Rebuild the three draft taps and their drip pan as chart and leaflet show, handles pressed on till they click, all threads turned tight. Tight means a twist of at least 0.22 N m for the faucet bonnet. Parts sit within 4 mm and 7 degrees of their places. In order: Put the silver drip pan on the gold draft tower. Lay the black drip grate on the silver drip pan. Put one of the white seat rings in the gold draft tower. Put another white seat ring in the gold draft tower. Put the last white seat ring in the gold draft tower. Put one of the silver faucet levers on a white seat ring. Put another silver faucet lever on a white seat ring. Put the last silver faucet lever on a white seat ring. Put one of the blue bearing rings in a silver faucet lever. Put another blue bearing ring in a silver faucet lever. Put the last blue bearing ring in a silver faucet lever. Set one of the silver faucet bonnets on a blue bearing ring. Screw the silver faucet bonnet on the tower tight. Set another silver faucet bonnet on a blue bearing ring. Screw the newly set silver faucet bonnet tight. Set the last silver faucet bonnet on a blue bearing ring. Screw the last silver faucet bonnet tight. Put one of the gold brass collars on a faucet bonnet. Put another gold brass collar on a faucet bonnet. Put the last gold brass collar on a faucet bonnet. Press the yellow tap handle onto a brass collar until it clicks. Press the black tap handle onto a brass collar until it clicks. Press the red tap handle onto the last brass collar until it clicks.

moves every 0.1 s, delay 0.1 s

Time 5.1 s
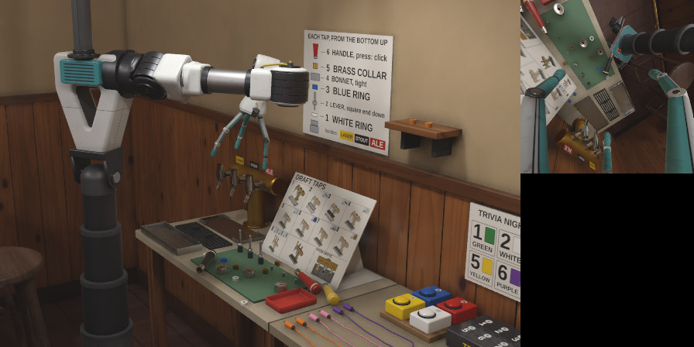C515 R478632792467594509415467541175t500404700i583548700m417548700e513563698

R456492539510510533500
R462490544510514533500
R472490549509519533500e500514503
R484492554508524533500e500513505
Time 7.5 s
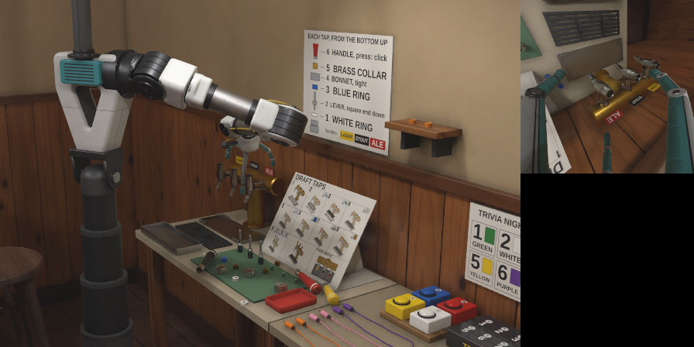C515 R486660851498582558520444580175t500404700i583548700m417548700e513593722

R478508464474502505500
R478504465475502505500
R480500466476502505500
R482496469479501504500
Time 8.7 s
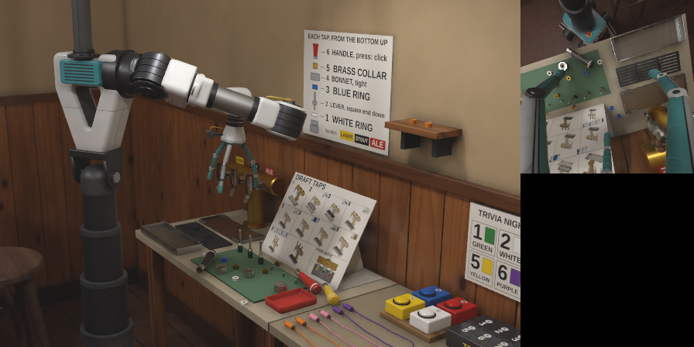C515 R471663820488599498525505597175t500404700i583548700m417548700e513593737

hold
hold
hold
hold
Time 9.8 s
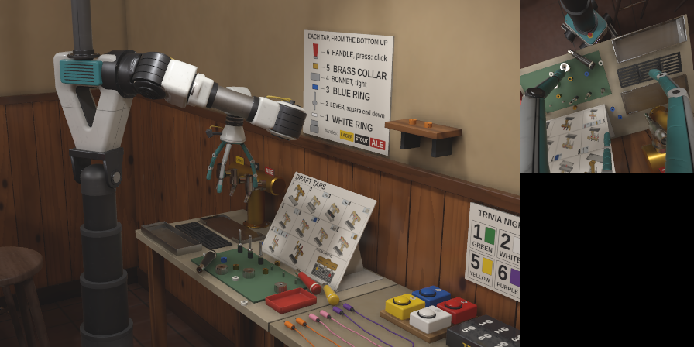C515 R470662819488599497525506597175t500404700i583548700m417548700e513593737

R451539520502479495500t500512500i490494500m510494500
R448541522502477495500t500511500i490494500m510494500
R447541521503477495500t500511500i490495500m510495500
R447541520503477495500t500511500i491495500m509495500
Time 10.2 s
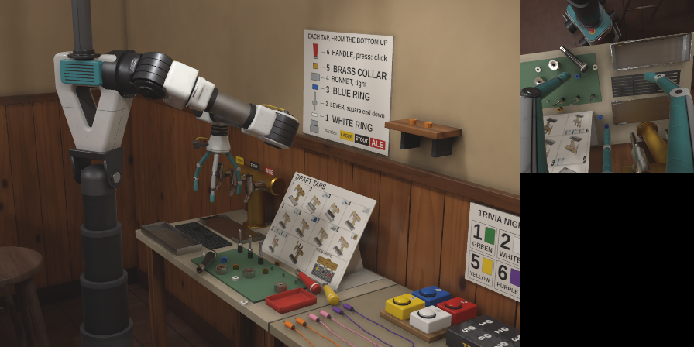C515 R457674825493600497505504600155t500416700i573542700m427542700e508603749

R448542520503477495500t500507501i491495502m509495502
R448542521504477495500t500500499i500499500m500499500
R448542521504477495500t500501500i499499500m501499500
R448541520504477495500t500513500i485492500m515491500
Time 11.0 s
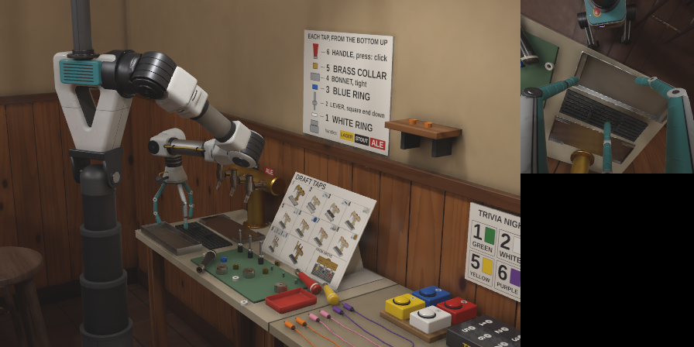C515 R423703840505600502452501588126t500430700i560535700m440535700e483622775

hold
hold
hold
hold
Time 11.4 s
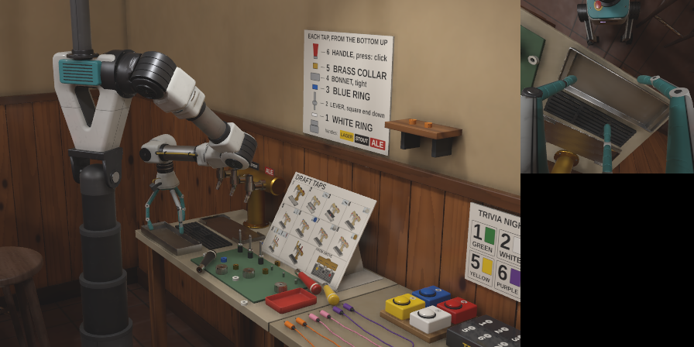C515 R419707842507600504446500584133t500427700i563536700m437537700e480624777

R500514502
R501529504e494505499
R501535503
R501530502
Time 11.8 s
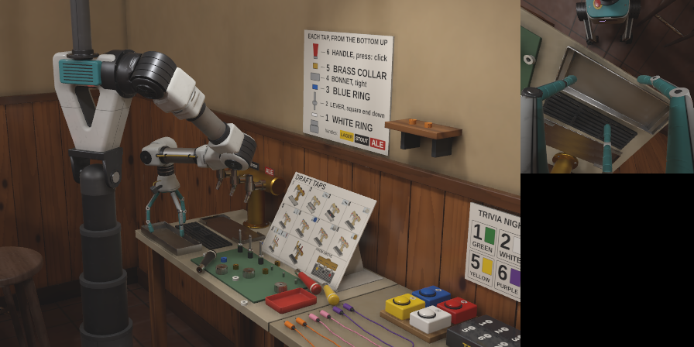C515 R419711843507600504446500584133t500427700i563536700m437537700e479625777

R500518501
R499508500
R499502500
Rt500501500i498499500m502499500
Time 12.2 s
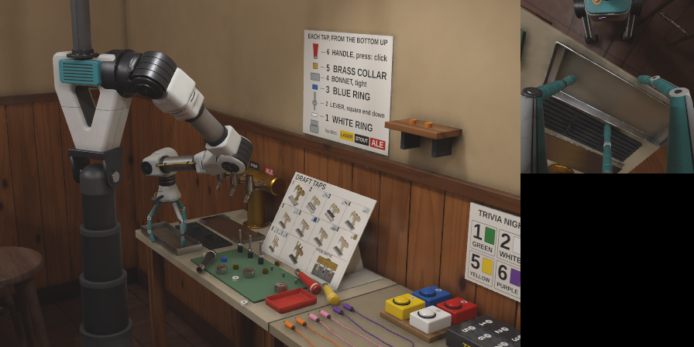C515 R420719844507600504446500584133t500427700i563536700m437537700e476627777

Rt500507500i493496500m507496500
Rt500510500i490494500m510494500
Rt500510500i490494500m510494500
Rt500510500i490494500m500499500
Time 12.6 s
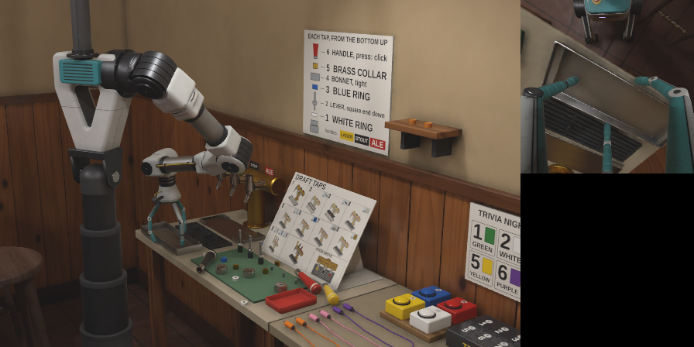C515 R420719844507600504446500584119t500433700i557533700m443533700e476627777

Rt500510500i500501500m499501500
Rt500510499m499501500
Rt500511499
Rt500511500
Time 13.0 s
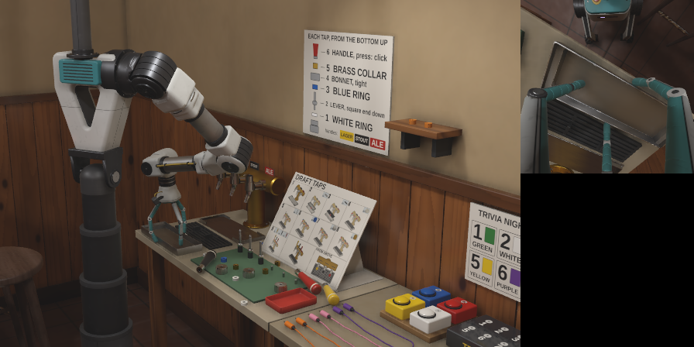C515 R420719844507600504446500584109t500446700i554531700m442533700e476627777

Rt500512500
Rt500512500
Rt500512500
Rt500512500
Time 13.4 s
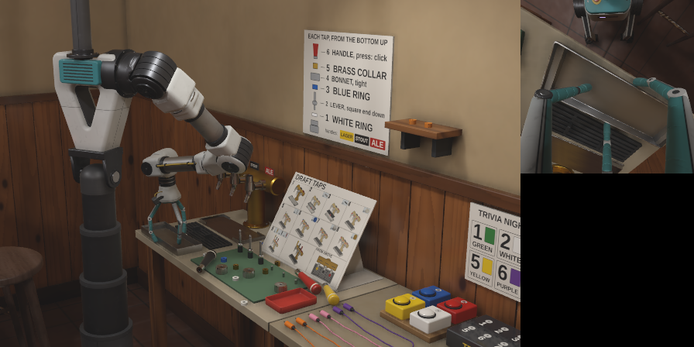C515 R420719844507600504446500584099t500461699i555532700m442533700e476627777

Rt500512500
Rt500512500
Rt500512500
Rt500500499i498498500m503499500
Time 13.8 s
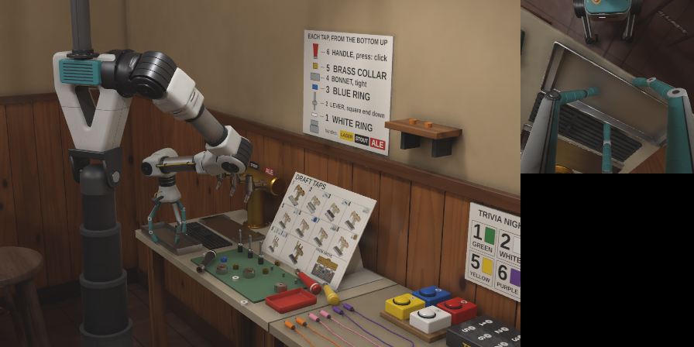C515 R420719844507600504446500584089t500477699i555532700m442533700e476627777

Rt500503498i489494500m511494500
Rt500508496i480488499m521488500
Rt500516495i473485498m528485499
hold
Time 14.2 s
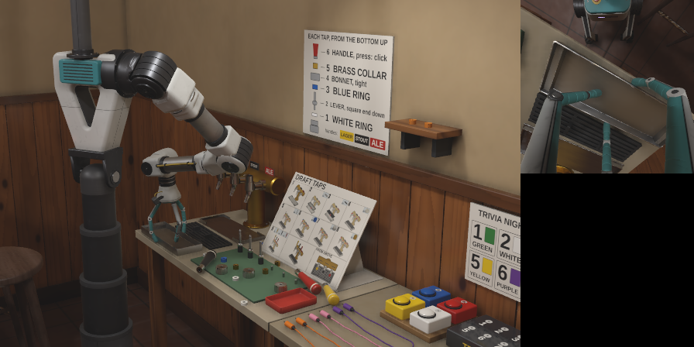C515 R420719844507600504446500584080t500484697i553528700m444530699e476627777

Rt500505498
hold
hold
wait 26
R499499499501500501500
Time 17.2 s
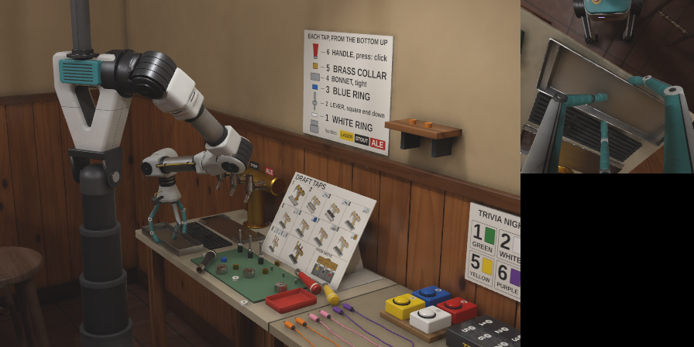C515 R420719844507600504446500584068t500495693i553522700m445524700e476627777

R500500498505500503500
R501502497510500506500
R502503496514500509500
R502503495514500509500
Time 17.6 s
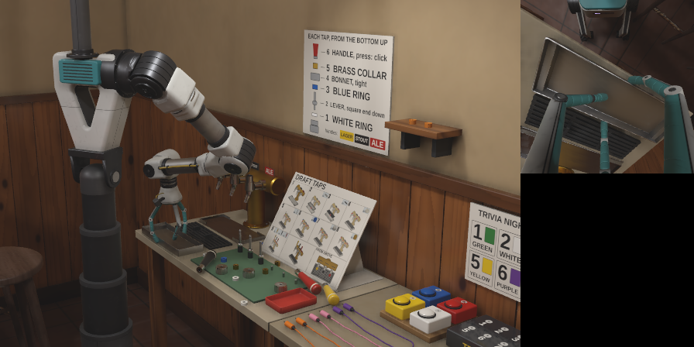C515 R419720844502599511446492584068t500495693i553521700m445524700e479627773

R501502496510500507500
hold
hold
R498499500501500500500
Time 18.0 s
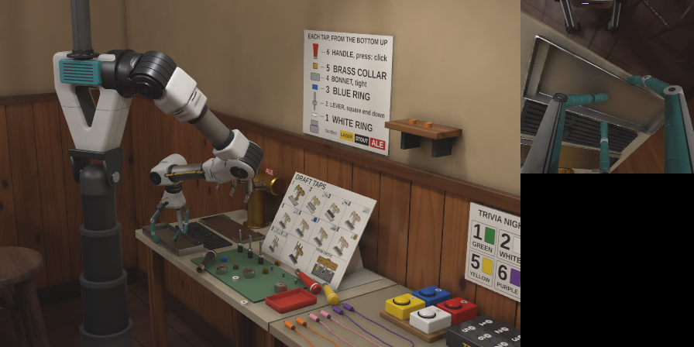C515 R420721843495597522447479582068t500495693i553521699m445523700e484628763

hold
hold
hold
R499482500
R500466500
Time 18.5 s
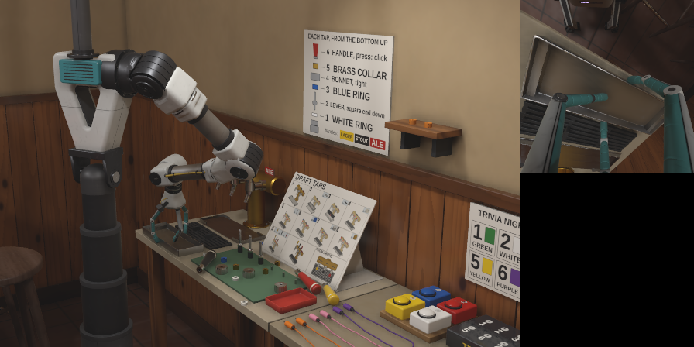C515 R420720843495597522447478582068t500495693i552520699m445523700e484628763

R508454504e519481503
R517455506
R534468513
R549483518
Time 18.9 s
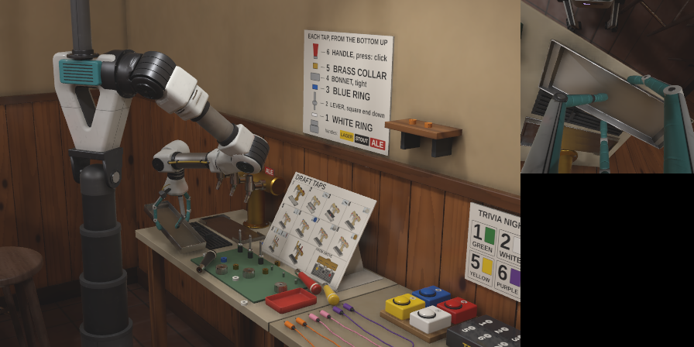C515 R423707845495597523447478582067t500495693i553520699m445522700e488623764

R559495521
R562499523
R558502523
R553506523501501499500
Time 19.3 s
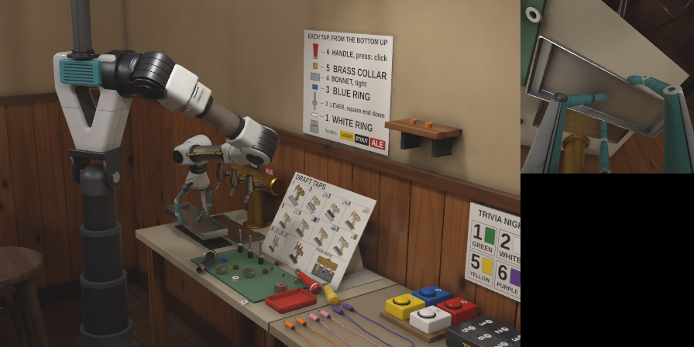C515 R443705852495597522447479582067t500495693i553520699m445522700e496616762

R545511524e505490504
R540514524
R534513524502500498500
R529511524502500497500
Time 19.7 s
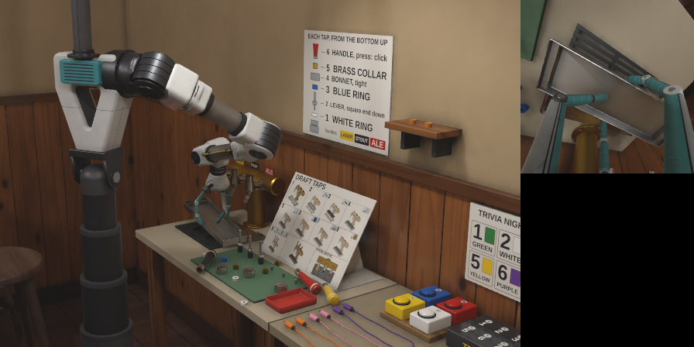C515 R460710860496597522448479582067t500495693i553520699m445522700e498612763

R523507525503500496500
R519504524503500496500
R512502516
hold
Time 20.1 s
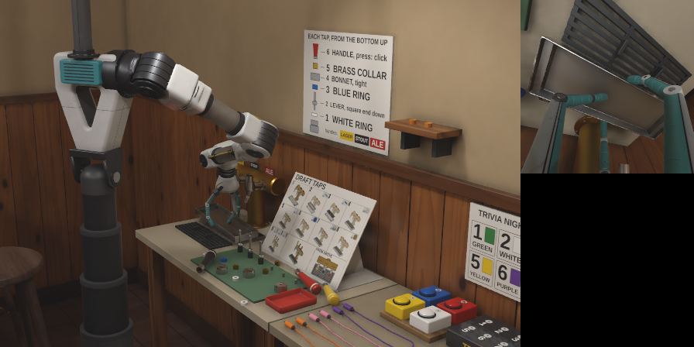C515 R468713869499597525447479582067t500495693i553520699m445522700e495613768

hold
hold
hold
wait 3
R502499504501500499500
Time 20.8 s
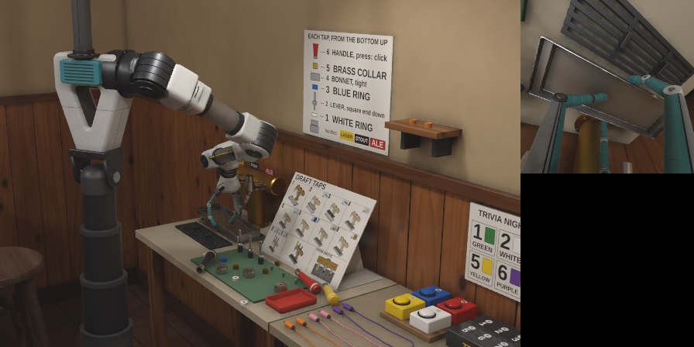C515 R469713870500597525446479582067t500495693i553520699m445522700e495613769

R505500508
R507501511502500498500
R506502512
R506503510502500498500
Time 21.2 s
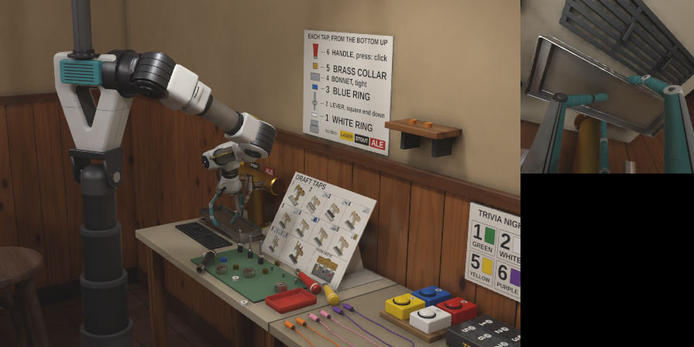C515 R471714873501596527446478581067t500495693i553520699m445522700e494613770

R505504508
R503505504
R500506502
R499504500
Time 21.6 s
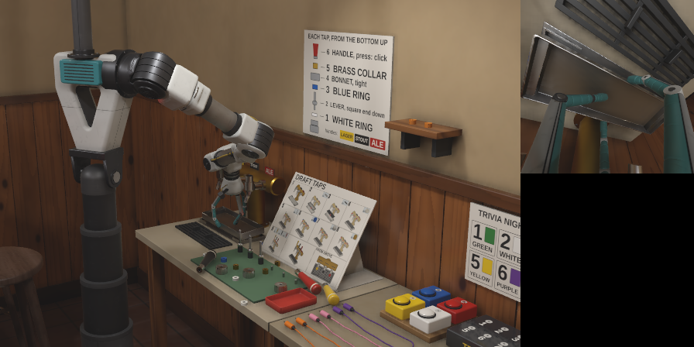C515 R473717876502596527446478581067t500495693i553520699m445522700e492614772

hold
hold
R499499499500500499500
hold
R498499499
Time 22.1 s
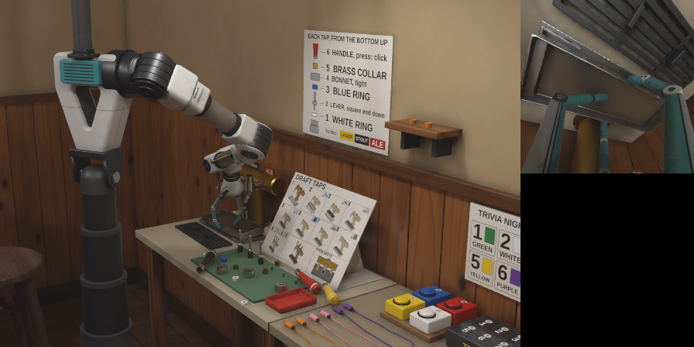C515 R473718876503596528446478581067t500495693i553520699m445522700e491615773

R497501498
R496502497
R495503497500500501500
R496503497499500502500
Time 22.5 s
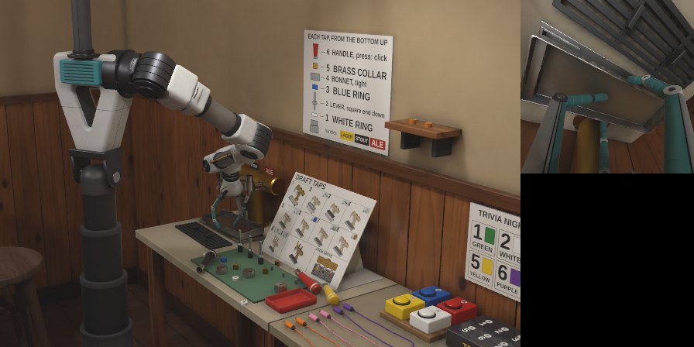C515 R473718876503596528446478581067t500495693i552520699m445522700e491615773

R497504498498500504500
R499503499497500504500
R499504499496500505500
R499503499497500504500
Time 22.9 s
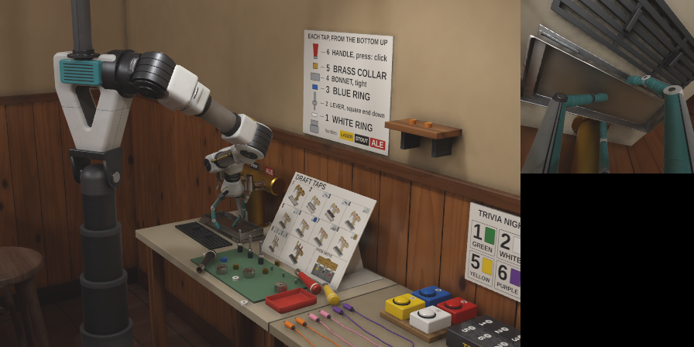C515 R472719876499597526447478582067t500495693i551520699m444522700e491615773

R499502499498500503500
hold
hold
hold
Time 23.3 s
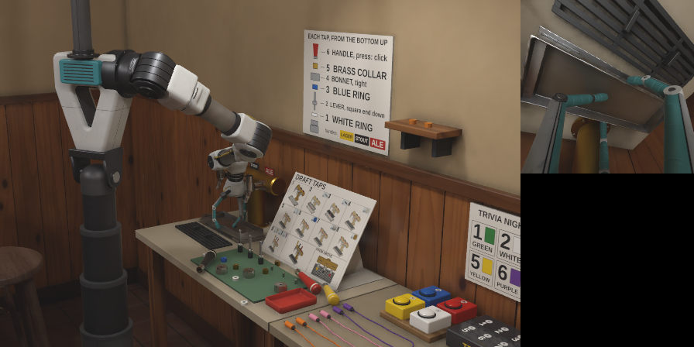C515 R472719875495597523448477582067t500495693i551520699m444522700e491614774

hold
R499502500
R499503501499499500500
hold
R498502501499500499500
R497502500
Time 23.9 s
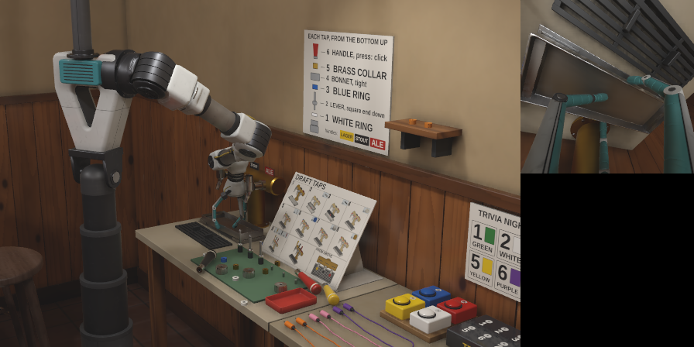C515 R472719876494597523447478582067t500495693i552520699m445522700e490614775

hold
R497502499500500500500
R498502498500499500500
R498502498500500500500
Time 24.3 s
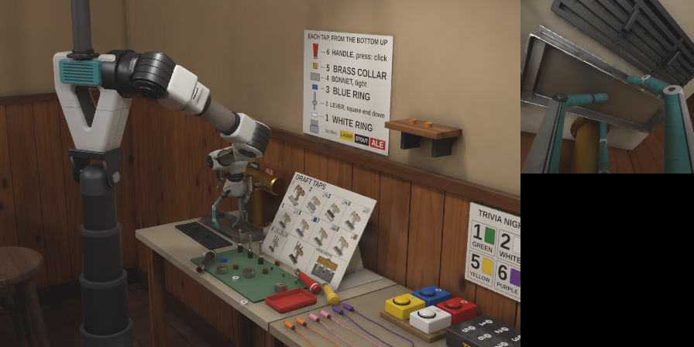C515 R472719876495597523448478582067t500495693i552519699m444521700e490614775

R498502498
R499502498
R499502499
R500502500
R499502500499499499500
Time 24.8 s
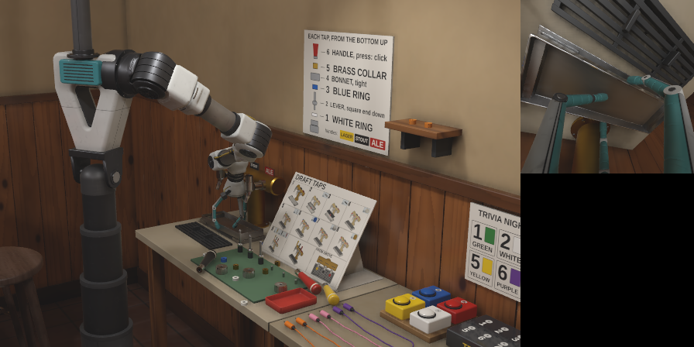C515 R472719876495597523448477582067t500495693i552520699m444522700e490614775

hold
R498502499499500499500
hold
hold
R498502499500500500500
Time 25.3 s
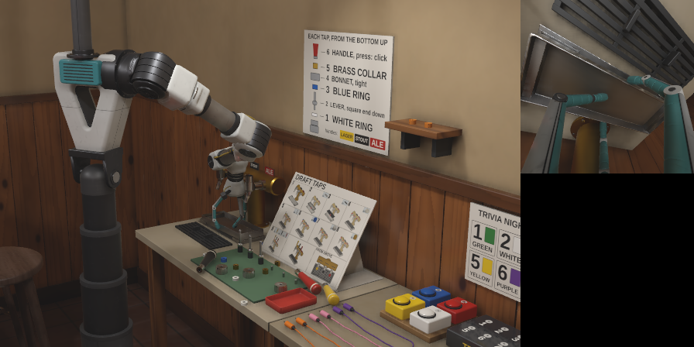C515 R472719876495597523448478582067t500495693i552520699m444522700e490614775

hold
hold
hold
R500502500e500497504
R501502501499499499500
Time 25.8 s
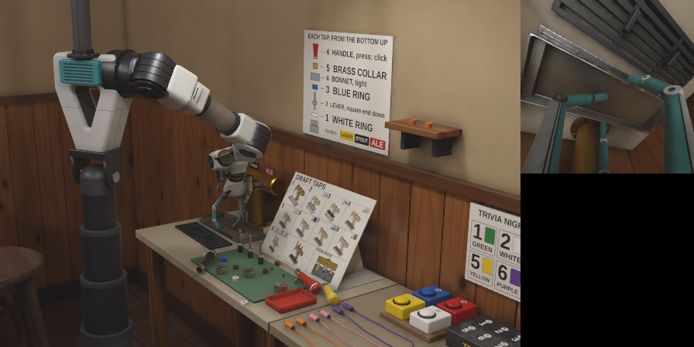C515 R472719876495597523448477582067t500495693i552520699m444521700e490614775

R500502501499500499500
R498502501499501499500
R496502500500502500500
R495502499500501500500
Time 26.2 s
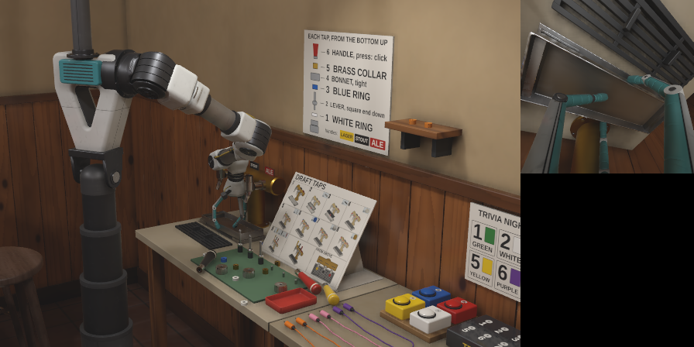C515 R473719876495597523448478582067t500495693i553519699m445521699e490613776

R496502498500499500500
R497502496
R498502496
R499502496499501499500
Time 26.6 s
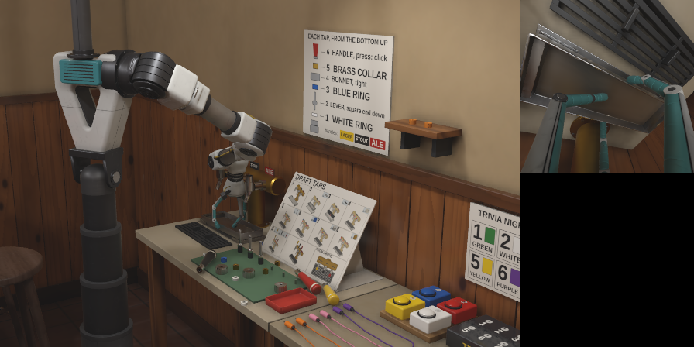C515 R472719876494597523448477582067t500495693i552519699m444521699e491613775

R500502497
R501502498
R501502500499499500500
R501502501500498500500
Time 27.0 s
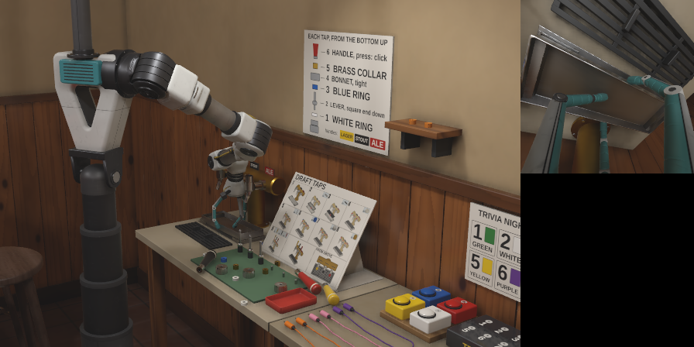C515 R473719876495597523448478583067t500495693i552520699m445523700e491613775

R499502500
R498502499500500499500
R497502498
hold
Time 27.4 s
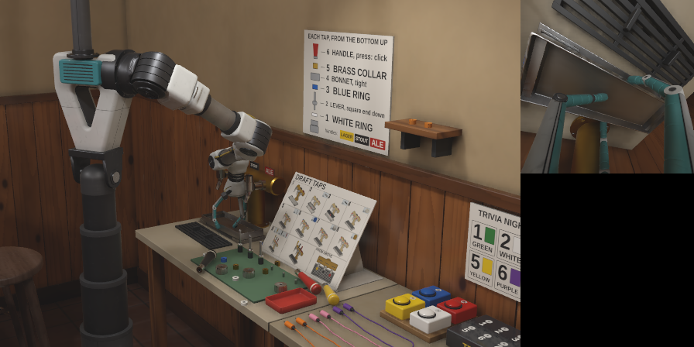C515 R473719876494597523447477582067t500495693i553520699m445522699e491613775

hold
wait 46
R497501500
R496500501
R496501502
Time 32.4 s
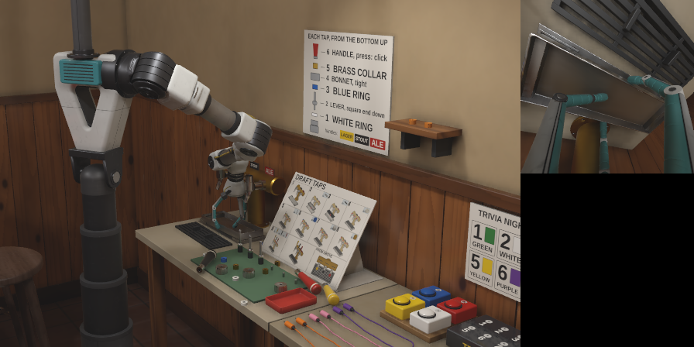C515 R473719876495597523448477582067t500495693i552520699m445522699e491613775

R496502502
R496501502
hold
hold
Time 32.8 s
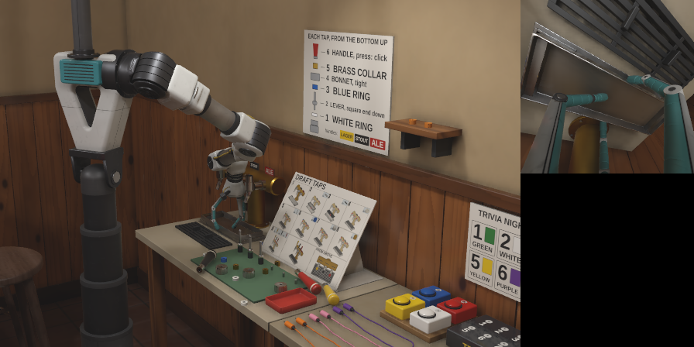C515 R472720877495597523447478582067t500495693i552519699m445521700e490614776

R498499500
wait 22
R498498500
Rt500495502i482501500m519500500
Rt500491503i487504500m514503500
Rt500490503i491506500m510505500
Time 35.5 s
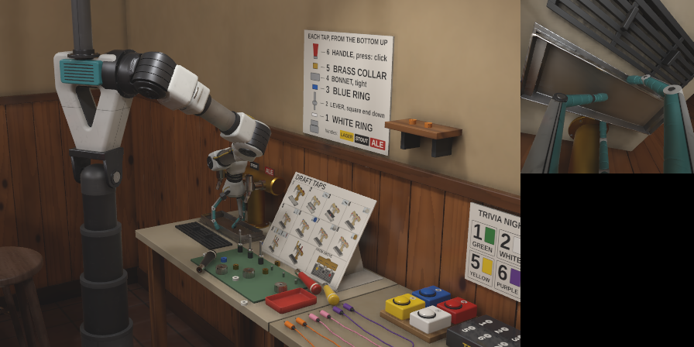C515 R472720877495597523447478582068t500494694i552519699m445521700e489614776

Rt500492502i493507500m508506500
Rt500494502i495507501m506507501
Rt500491502i500508500m501509500
R498498500t500492502
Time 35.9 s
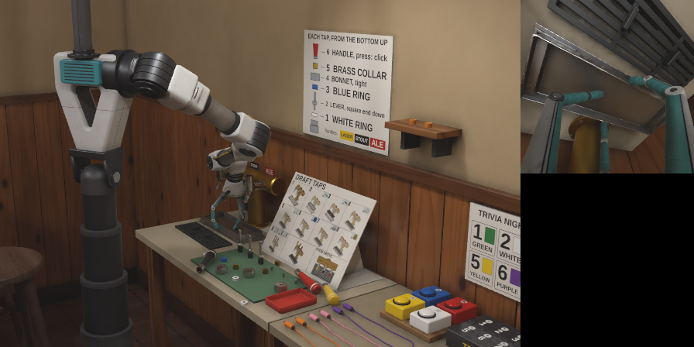C515 R472720877495597523447478582077t500484697i553524699m444525700e490614776

R499496499
R500491498
R498487493
R495485485
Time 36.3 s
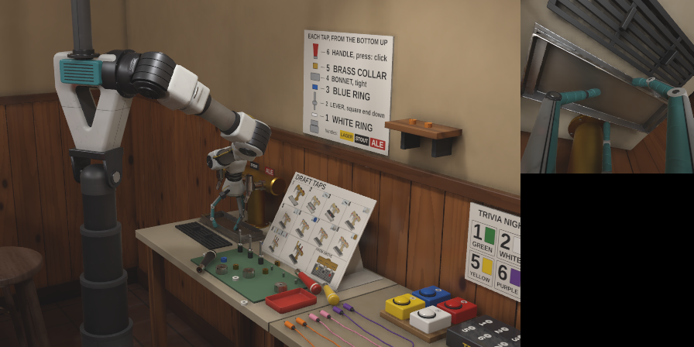C515 R472719877495597523447478582087t500477699i554530699m443532699e490613776

R489487475t500501500m501499500
R484489467i499500500m501499500
R475487463t500503501i495497500m504497500
R466483461t500508501i490495500m509495500
